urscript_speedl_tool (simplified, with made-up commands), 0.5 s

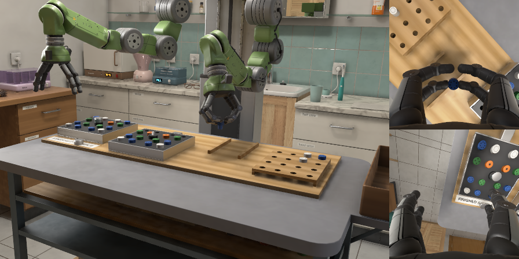R -473 219 1420, 0 100 0, 97 0 -23, 126, tips 18 -74 147, 18 74 147, -18 74 147, -18 -74 147. L 93 282 1209, 12 92 -36, -95 0 -31, 5, tips 18 13 128, 18 -8 127, -18 -17 130, -18 15 130. Base. Camera 390, 1 24 97, 100 -3 0

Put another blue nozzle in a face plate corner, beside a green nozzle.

right: speedl(in_tool([0.000, -0.001, 0.000, 0.00, 0.00, 0.00]), a=5)
right: rq_move(0)
right: set_thumb([0.000, 0.000, 0.000])
right: set_index([0.000, 0.000, 0.000])
right: set_middle([0.000, 0.000, 0.000])
right: set_ring([0.000, 0.000, 0.000])
left: speedl(in_tool([-0.152, 0.151, -0.036, 0.00, 0.00, 0.00]), a=5)
left: rq_move(244)
left: set_thumb([0.000, 0.000, 0.000])
left: set_index([0.000, 0.000, 0.000])
left: set_middle([0.000, 0.000, 0.000])
left: set_ring([0.000, 0.000, 0.000])
set_base([0.000, 0.000, 0.000])
